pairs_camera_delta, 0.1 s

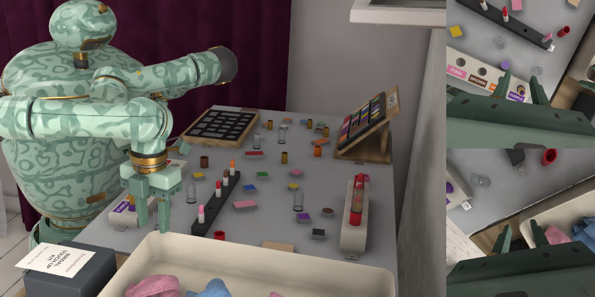R -135 144 943, 1 92 39, 87 19 -46, 40. L -165 53 1096, 36 87 33, -6 38 -92, 39. Base. Camera 590, 0 -92 -39

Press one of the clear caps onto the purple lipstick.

R: position x=+1 y=+0 z=+0 rotation rx=+0.0 ry=+0.0 rz=+0.1 | L: position x=+54 y=-4 z=+15 rotation rx=+0.6 ry=-0.2 rz=+0.4 | base forward=+0 left=+0 turn_left=+0.0
